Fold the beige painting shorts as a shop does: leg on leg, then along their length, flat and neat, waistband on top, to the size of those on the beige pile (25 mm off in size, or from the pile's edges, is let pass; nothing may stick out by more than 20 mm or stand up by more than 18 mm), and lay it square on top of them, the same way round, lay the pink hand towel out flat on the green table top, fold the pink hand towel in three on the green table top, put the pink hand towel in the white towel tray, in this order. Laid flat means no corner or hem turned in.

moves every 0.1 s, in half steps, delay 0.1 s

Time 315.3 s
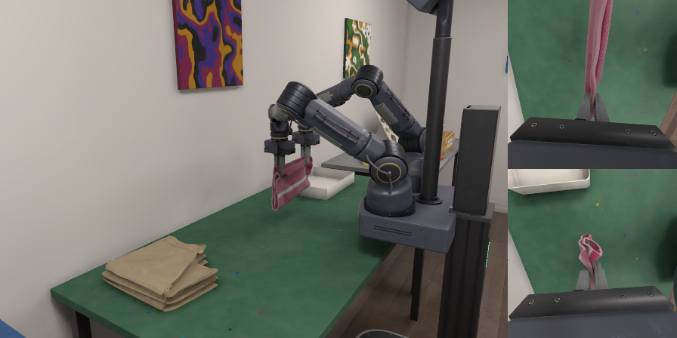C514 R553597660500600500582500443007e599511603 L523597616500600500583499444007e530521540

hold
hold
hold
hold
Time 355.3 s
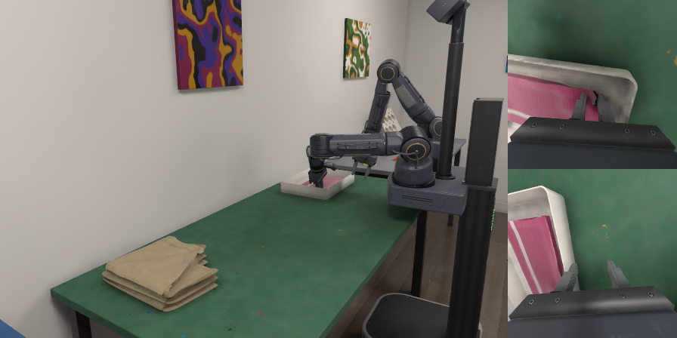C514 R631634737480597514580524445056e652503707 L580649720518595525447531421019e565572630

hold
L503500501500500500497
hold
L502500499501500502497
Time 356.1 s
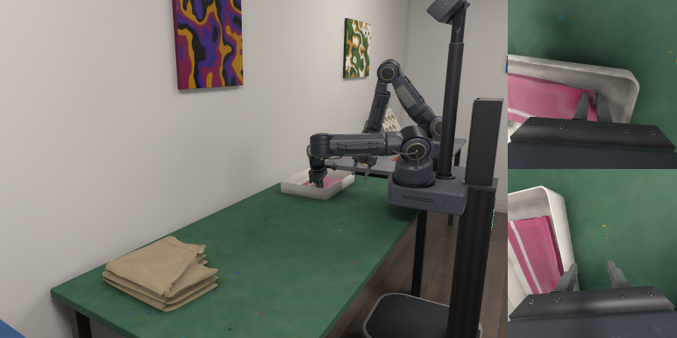C514 R631634737480597514580524445056e652503707 L580649721518595526446531421014e565572630

hold
L502504499500500500497
L502504499500500500497
L501504497498498501497
hold
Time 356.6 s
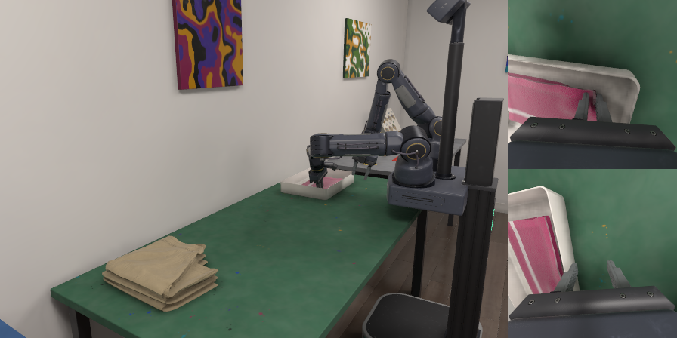C514 R631634737480597514580524445056e652503707 L580649721518595526446531422013e565572630

L501504497498500501497
hold
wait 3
L499502498
L500498500
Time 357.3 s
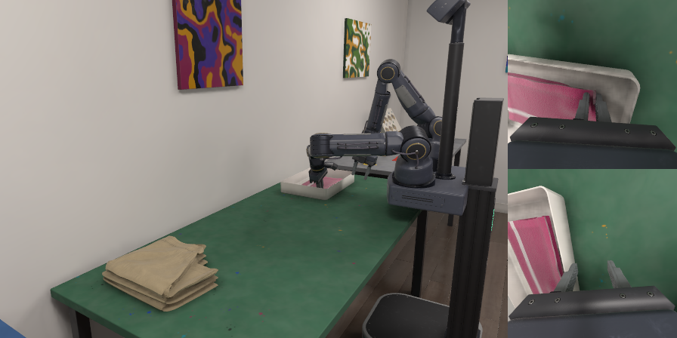C514 R631634737480597514580524445056e652503707 L581649721518595526447531421011e565572630

L500494500
L500490500499500503497
L503486501
L503484501
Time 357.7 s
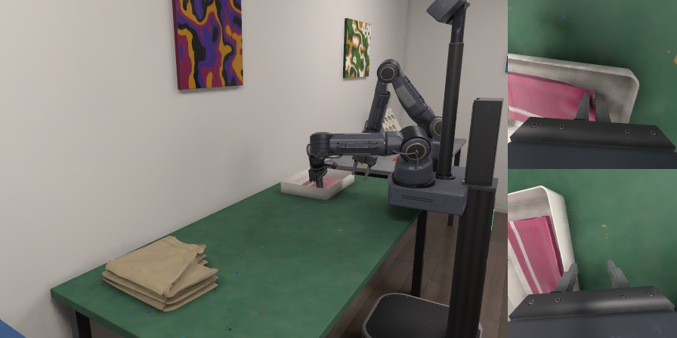C514 R631634737480597514580524445056e652503707 L580647721517595525447531421010e565571630

L502482504
L502482504
L502482504
L502482504
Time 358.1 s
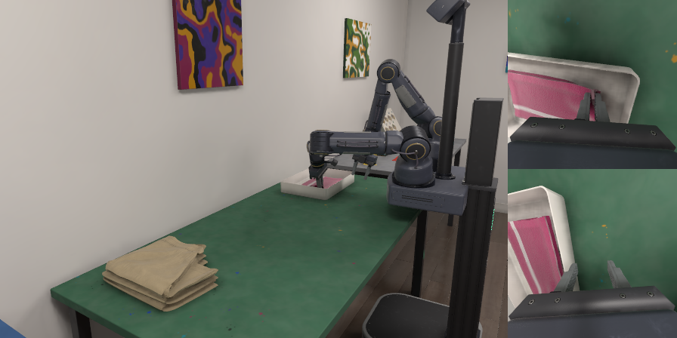C514 R631634737480597514580524445056e652503707 L580644722517595525446530421008e566569631

L502482506
L502482506
L501482506
L501482506
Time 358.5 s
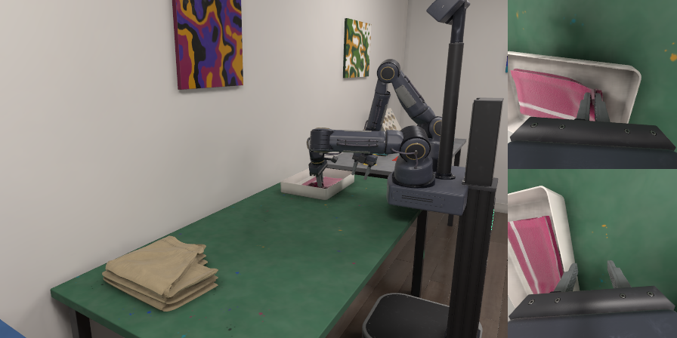C514 R631634737480597514580524445056e652503707 L580640723517595525446530421008e566567632

L502484506
L502488506
L502490504
L502492504
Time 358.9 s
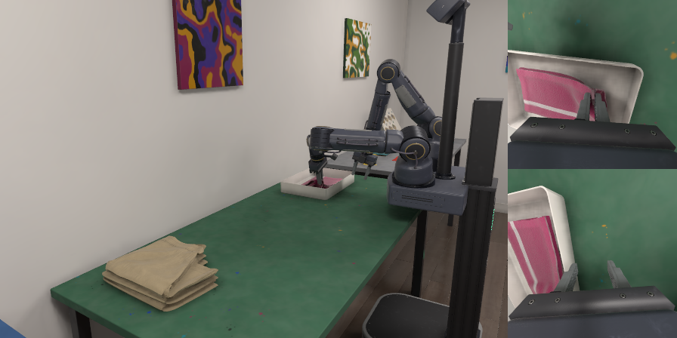C514 R631634737480597514580524445056e652503707 L580637724517595525446530421008e566565633

hold
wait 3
L500500500
L498502501
L496504502
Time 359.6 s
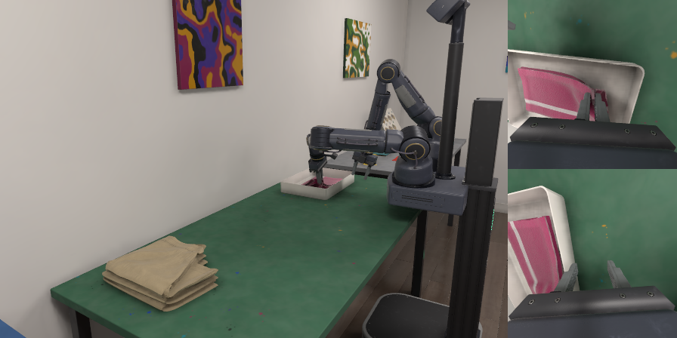C514 R631634737480597514580524445056e652503707 L580637725517595525446530421008e566565633

L496506502
L494506502
L492508501
L494508501
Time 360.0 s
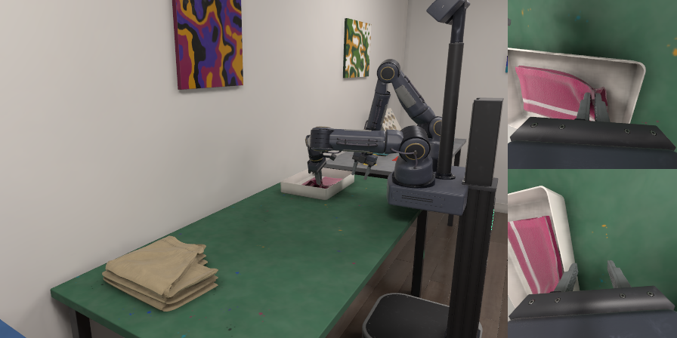C514 R631634737480597514580524445056e652503707 L579638725517595525446530421008e566566634

L496510500
L496510502502498499500
L496510500
L496510500500500500500
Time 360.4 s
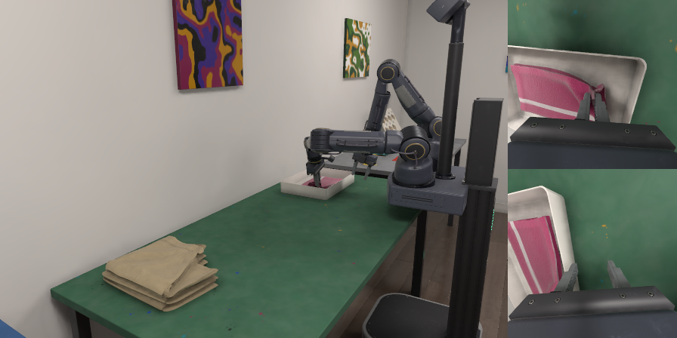C514 R631634737480597514580524445056e652503707 L577640726517595525447531421008e566568634

L496512500
L497512499
L497510497
L498510496
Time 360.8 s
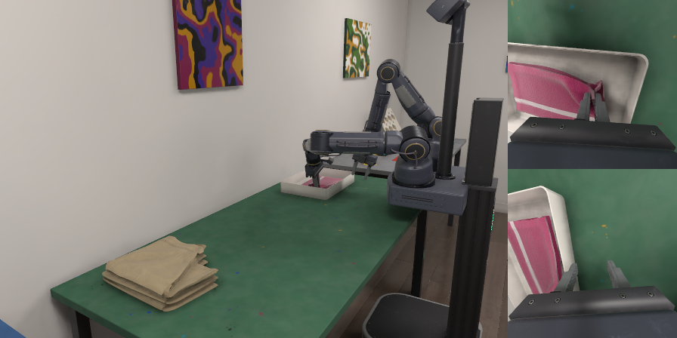C514 R631634737480597514580524445056e652503707 L576643726517595525447531421008e566570634

L500510496
L505510491
L509508490
L509506490
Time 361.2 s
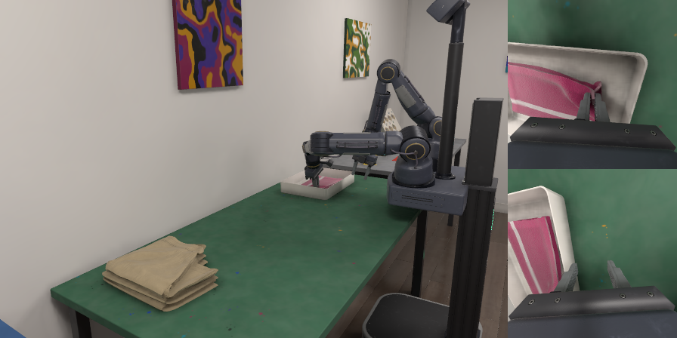C514 R631634737480597514580524445056e652503707 L576646725517595525447531421008e566571634

L509504492
L511502491
L511502489
L511502489
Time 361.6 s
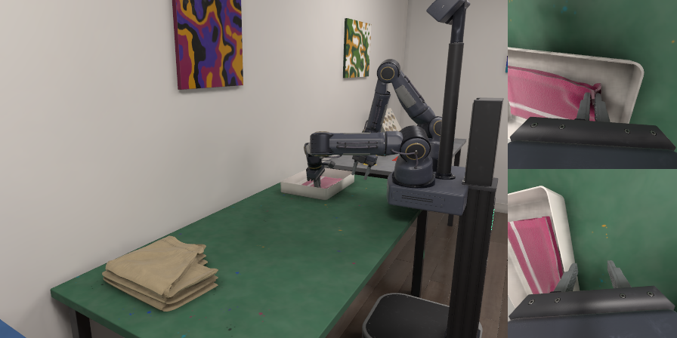C514 R631634737480597514580524445056e652503707 L578647723517595526447531421008e566571632

L509502492
L508500494
L507500495
hold
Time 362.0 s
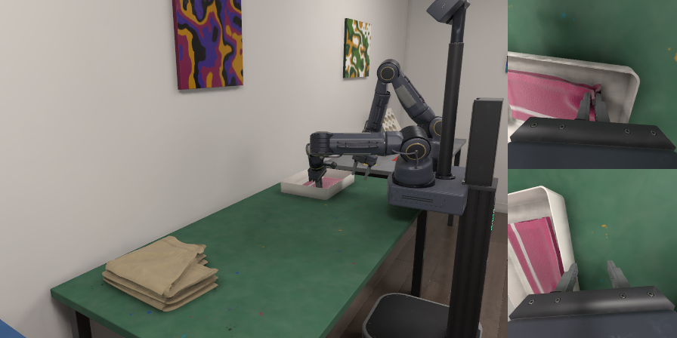C514 R631634737480597514580524445056e652503707 L579647721517595526447531421008e566570631

hold
hold
L502498499
L503494501
L503490501
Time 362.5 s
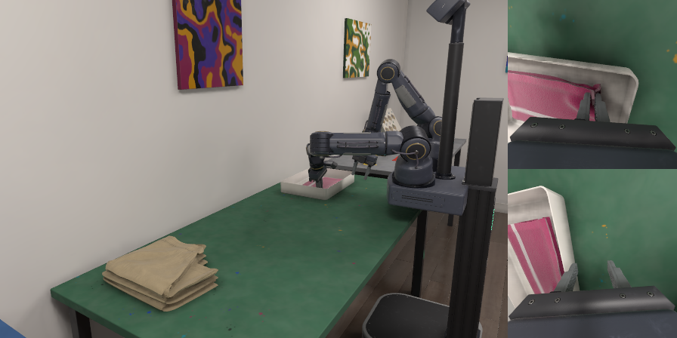C514 R631634737480597514580524445056e652503707 L580647721517595526447531421008e565570630

L504486500
L504486498
L504488498
L507492495
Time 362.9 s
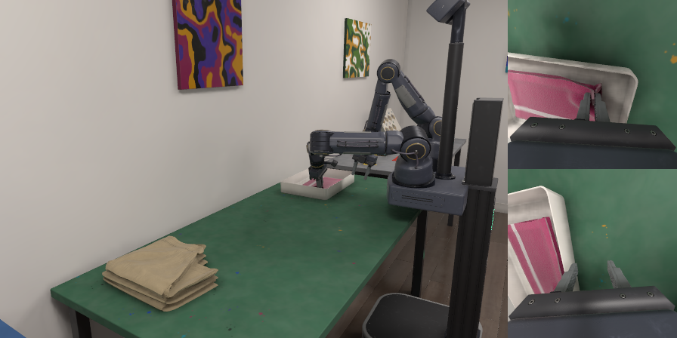C514 R631634737480597514580524445056e652503707 L580644721517595525447531421008e565569630

L510496493
L511498491
L511498491
L509500492
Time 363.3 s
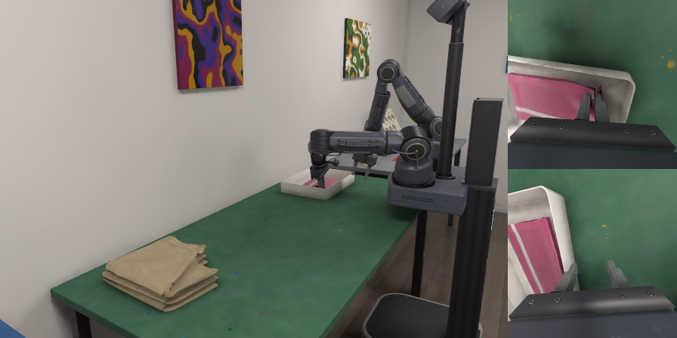C514 R631634737480597514580524445056e652503707 L582644719517595525447531421008e565568629

L509502492
L508504494
hold
L504500498499500498500
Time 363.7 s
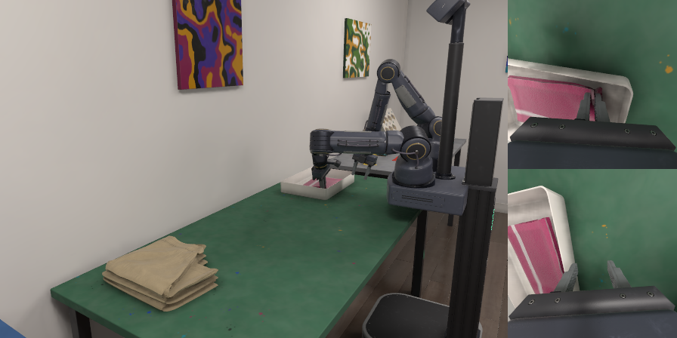C514 R631634737480597514580524445056e652503707 L583645718517595525447531421008e565568628

hold
hold
hold
L499500498501500502505
L499500498501500502512
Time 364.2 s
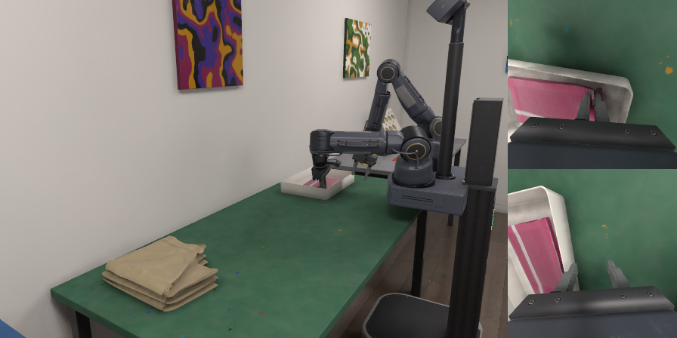C514 R631634737480597514580524445056e652503707 L584645718518595525447531421008e565568628

L501500497
L501500497500500500520
L500498496
L498498496499500503513
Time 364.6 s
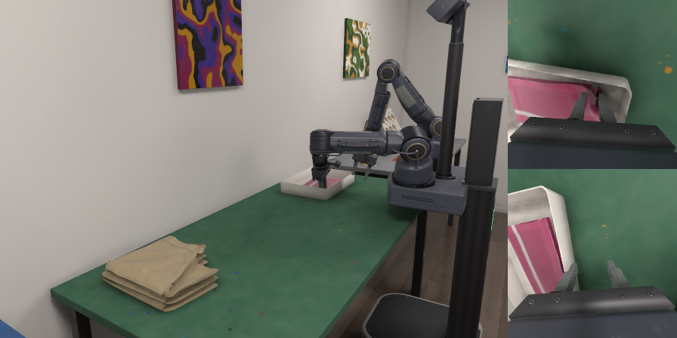C514 R631634737480597514580524445056e652503707 L583645718517595525447531421028e565568628

L499498498497500503500
L502496499495500504500
L502488499493500505500
L503480501492500506503
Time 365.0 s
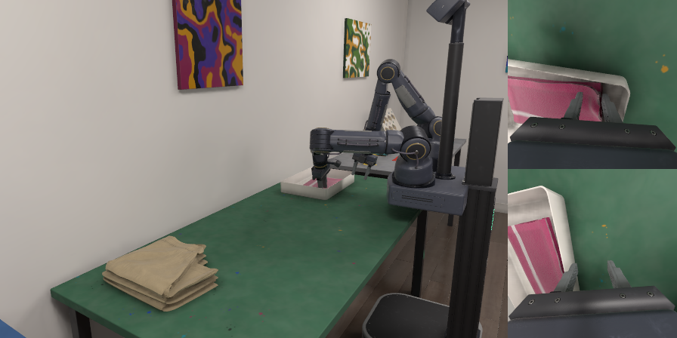C514 R631634737480597514580524445056e652503707 L583644717515596523446527420036e565567629

L502476504492500506500
L502476504492500506500
L501476502492500506500
L502476504492500506505
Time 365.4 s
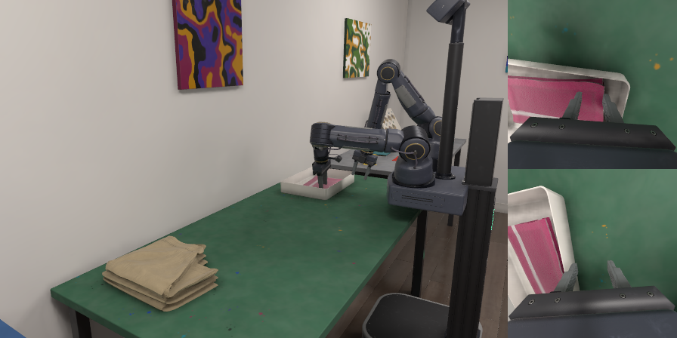C514 R631634737480597514580524445056e652503707 L583640718511598517445520419039e566562633

L501480508490500507500
L502482514488500507503
L501482517489500509500
L501480517489500509503
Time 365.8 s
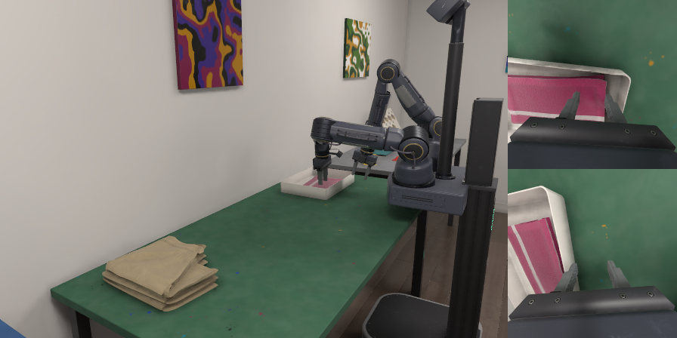C514 R631634737480597514580524445056e652503707 L583636720507599510444512418047e568558639

L503480516489500509500
L503482516490500507500
L502490510493500505500
L501496502
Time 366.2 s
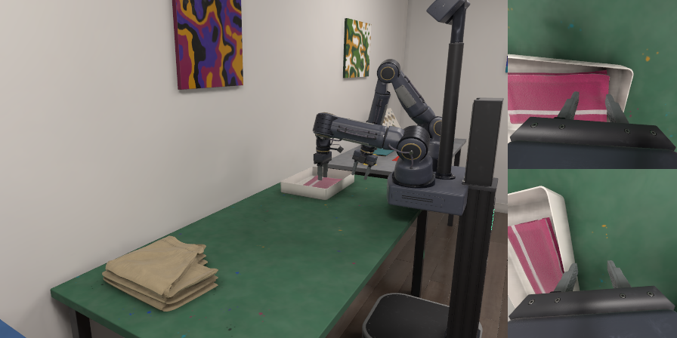C514 R631634737480597514580524445056e652503707 L583632724500600501444501417050e572554648

hold
hold
L500502500
L498506501
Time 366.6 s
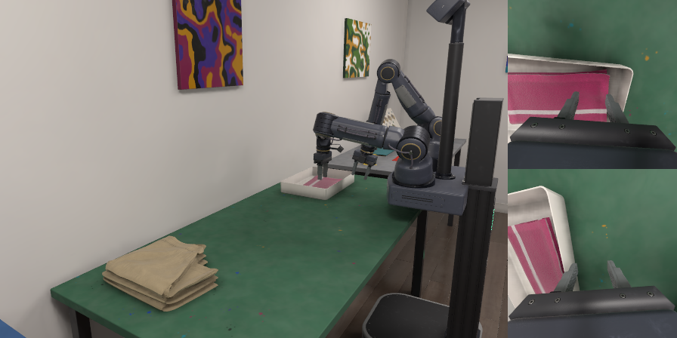C514 R631634737480597514580524445056e652503707 L583632724500600500444500417050e572554649

L496510502
L492512501
L490516502
L493520503
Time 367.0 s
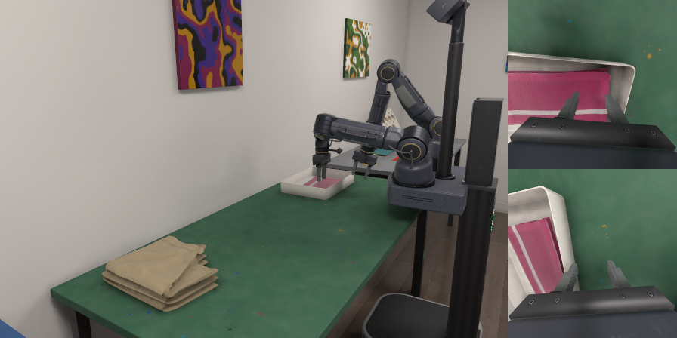C514 R631634737480597514580524445056e652503707 L581634725500600500444500417050e572556649

L494520502
L494520502
L494520501e498522501
Re499502503 L496520500
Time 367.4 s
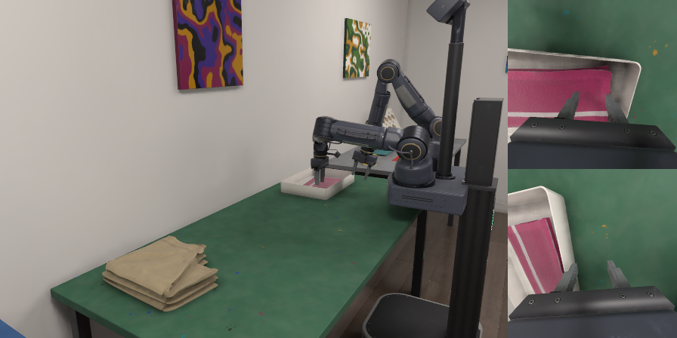C514 R631634737480597514580524445056e652503707 L579639725500600500444500417050e572558650

L498520501
L498520501500500500500
L500522500
L500522500
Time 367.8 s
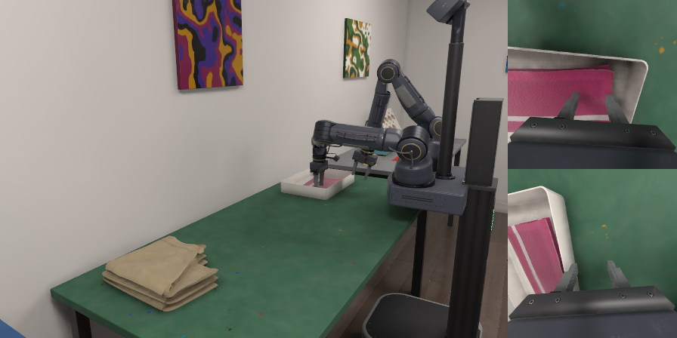C514 R631634737480597514580524445056e652503707 L578644726500600500444500417050e572562651

L499520498
L499516498
L502512499
L502508499
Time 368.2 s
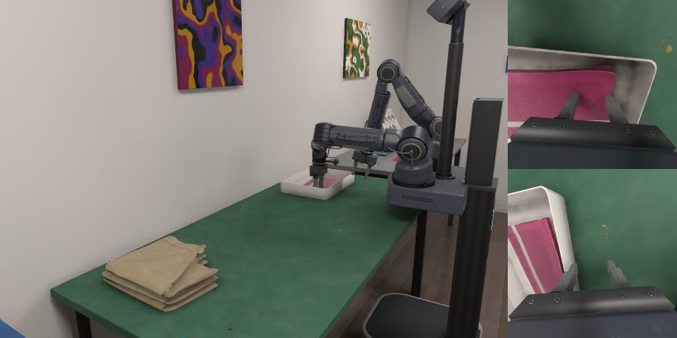C514 R631634737480597514580524445056e652503707 L578648726500600500444500417050e572565651

hold
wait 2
L500500500
L499500503
L497500503
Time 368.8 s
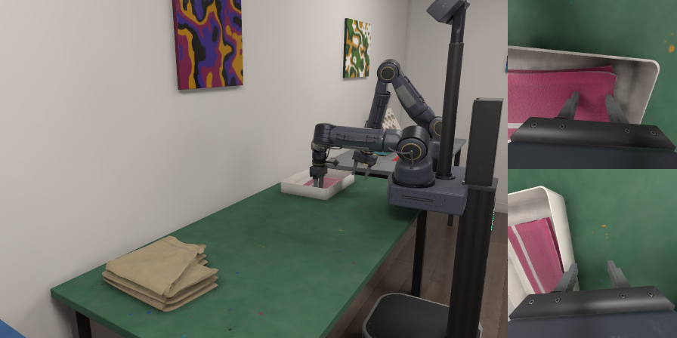C514 R631634737480597514580524445056e652503707 L578649726500600500444500417050e572565651

L495500504
L495500504
L496500506
L496500506
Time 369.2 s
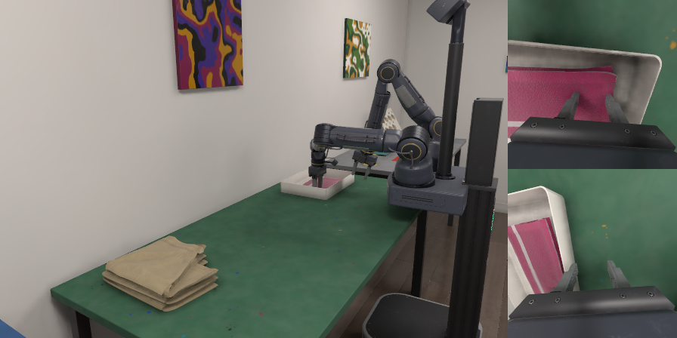C514 R631634737480597514580524445056e652503707 L577649727500600500444500417050e573566652

L494500507
L494500507
L494500507
L494500507500500500500
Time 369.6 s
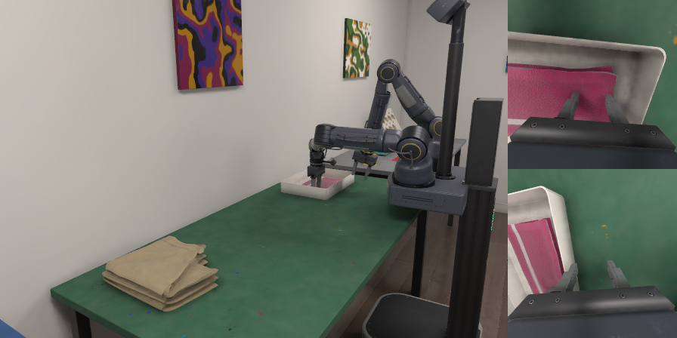C514 R631634737480597514580524445056e652503707 L576649728500600500444500417050e573566654

L492500506
L493500505
L494500507
L496500506
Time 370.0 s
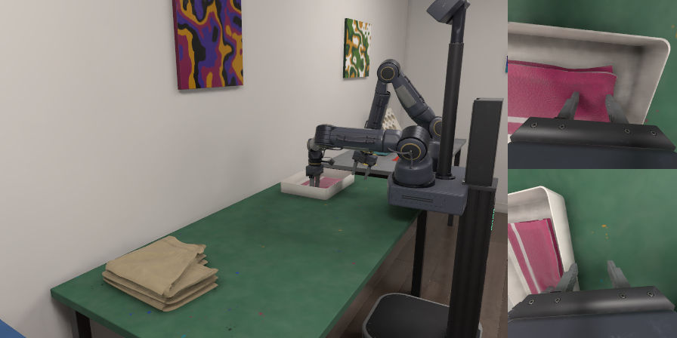C514 R631634737480597514580524445056e652503707 L574649730500600500444500417050e574567655

L495500504
L497500503
L497500503
hold
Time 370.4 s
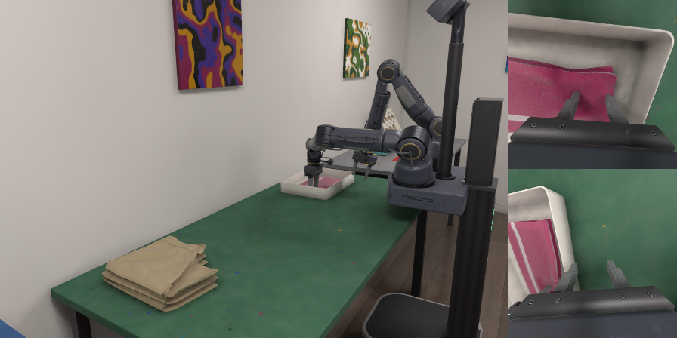C514 R631634737480597514580524445056e652503707 L573649731500600500444500417050e575568656

hold
hold
L501500497500502500500
L499500498500504500500
L499500498500504500500
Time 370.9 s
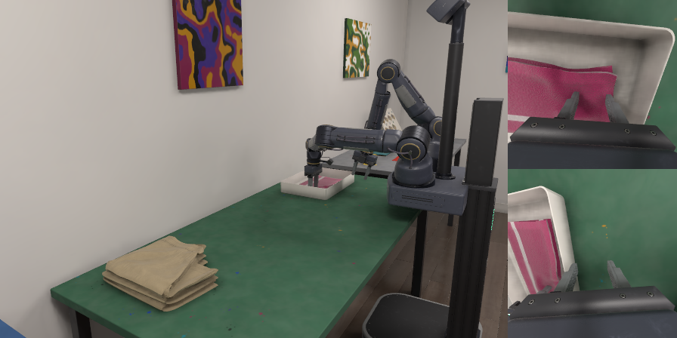C514 R631634737480597514580524445056e652503707 L572649731500600500443500418050e575568656

L500500496500504500500
L500500496500506500500
L498500496
L499500498500504500500
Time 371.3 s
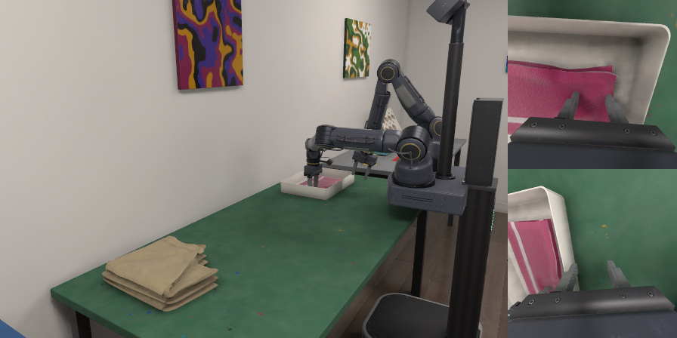C514 R631634737480597514580524445056e652503707 L572649731500600500440500420050e575568656

L499500498500506500500
L501500497500506500500
L500500496501504502500
L498500496501504502500
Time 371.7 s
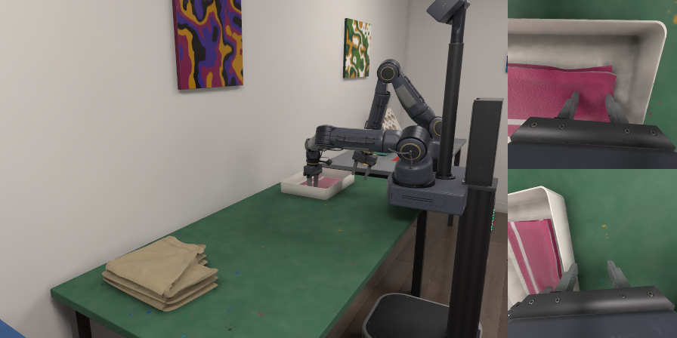C514 R631634737480597514580524445056e652503707 L572649731500600500437500422050e574568656

L498500496500506500500
L499500498500506500500
L501500497500504500500
L501500497
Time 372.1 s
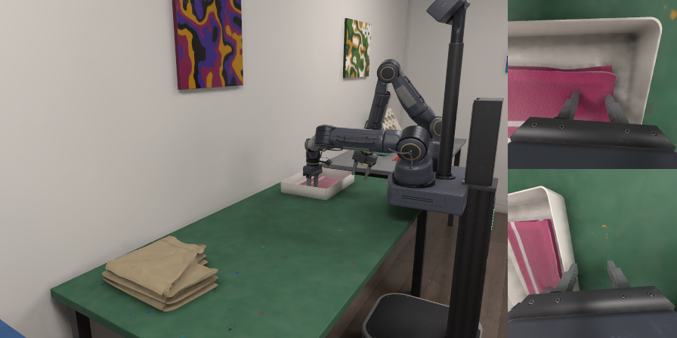C514 R631634737480597514580524445056e652503707 L571649730500600500434500425050e574568655

hold
hold
L501494497
L501488497
L502482499
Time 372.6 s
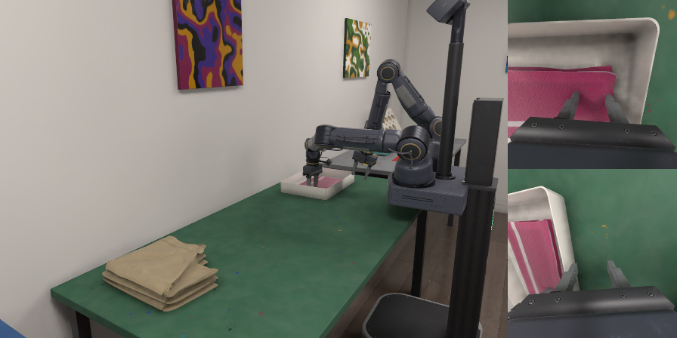C514 R631634737480597514580524445056e652503707 L571648730500600500434500425050e574568655

L504476498500502500497
L505472496
L506472493500498500500
L508474488500496500496
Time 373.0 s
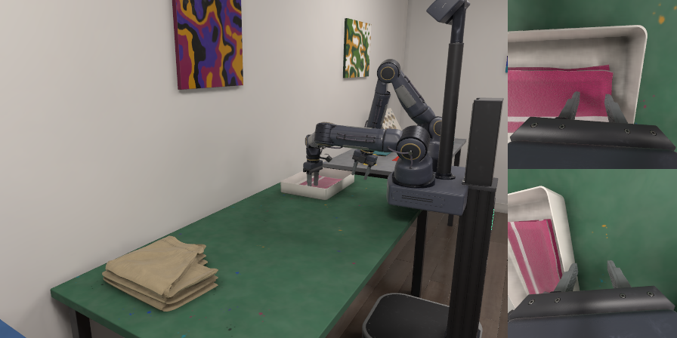C514 R631634737480597514580524445056e652503707 L572644730500600500433500425047e574565654

L512474482500494500500
L515482478500494500497
L517492478
L517498480500498500497
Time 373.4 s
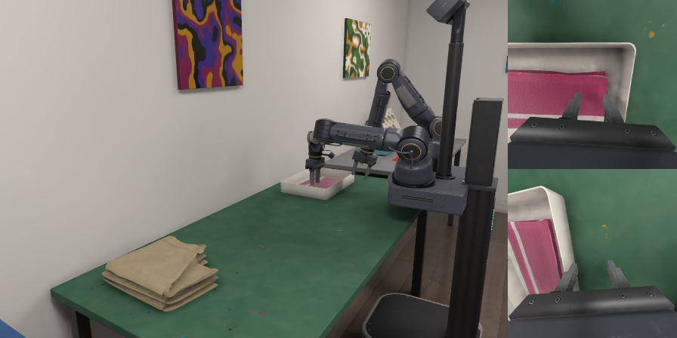C514 R631634737480597514580524445056e652503707 L574639726500600500436500423040e572561650

L515500480
L513500484498500501497
L511500489
L508500494500500500497
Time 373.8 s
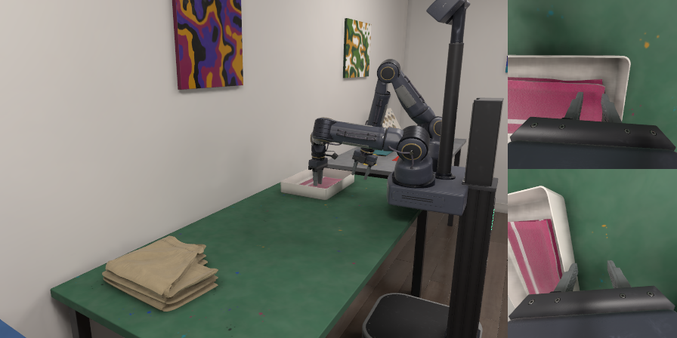C514 R631634737480597514580524445056e652503707 L577640722500600500437500423034e571559647

L504500498
L502498499500500500497
hold
R502498499500500500503e499500503
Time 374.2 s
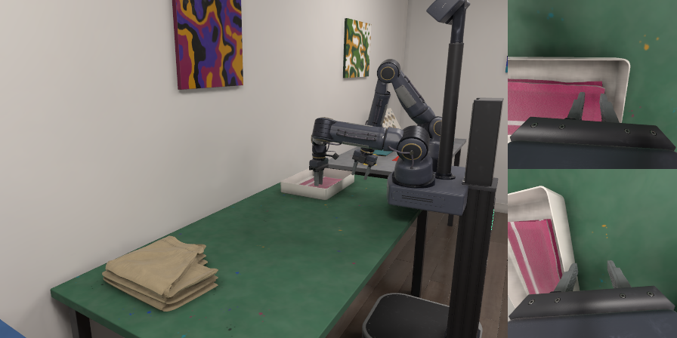C514 R631634737480597514580524445056e652503707 L577640722500600500437500422028e571559647

R504492498499500498500e507494506 L502490499
R504484500499500498508e517488504 L504478498500500500506
R504474505497500499500e512490473 L507464495
R505466507497500497515e503494440 L508456492500500500513
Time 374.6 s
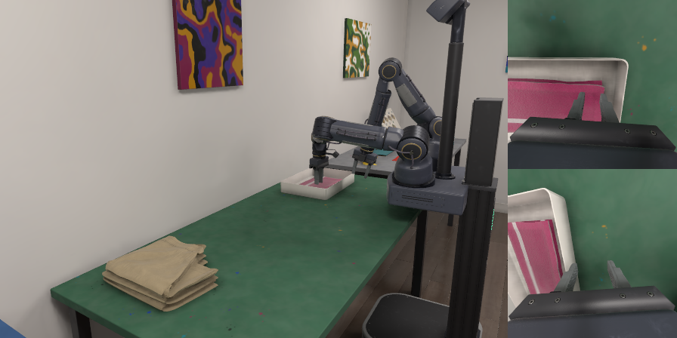C514 R632632737481597513581523445058e654501707 L578637722500600500437500422028e571558647

R507462506498500494500e499498431 L511450489
R508460508498500494507e503498440 L513446484502500499526
R510460509496500495500e506498454 L516450476
R511462511496500495508e508498464 L515454470500498500533
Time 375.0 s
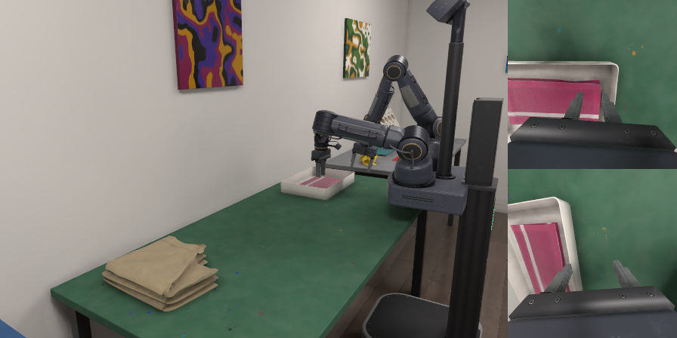C514 R633624739484598510581519445078e656500695 L580626719500600500437500423042e571552644

R509466511498500494500e507498475 L516458461
R509468511498500496507e507498480 L516458452500496500518
R509470511498500496500e504498485 L517462447
R509472511498500494506 L515466444500496500510
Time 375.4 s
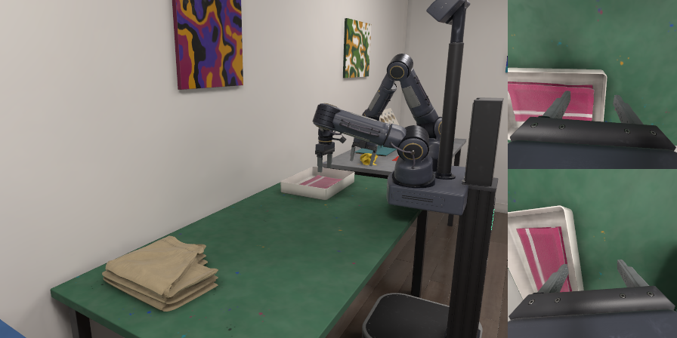C514 R635616741488599508582515445093e658499688 L583617710500600501438500421082e570544635

R508474509496500495500 L516470445e498480451
R508474509497500497506 L514472446497496499509
R509476511498500496500 L514474446497496499500
R508478509498500496503 L513476444500496500507
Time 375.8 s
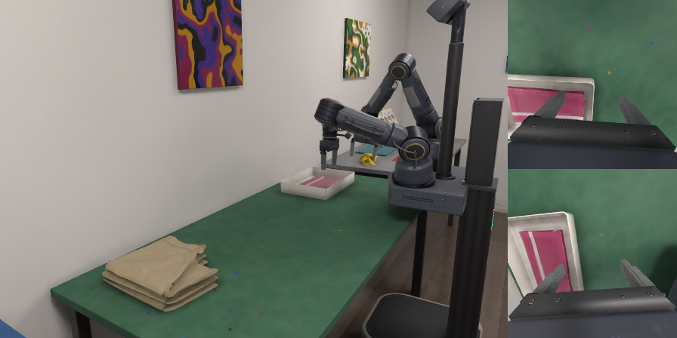C514 R636612743491599506582511444105e659498686 L586611700500600500440500420100e570539624

R508482508497500497500 L510482448500496500500
R508484508497500497500 L509486455500496500503
R507490506 L507490466500496500500
R506494504499500498500 L505494476
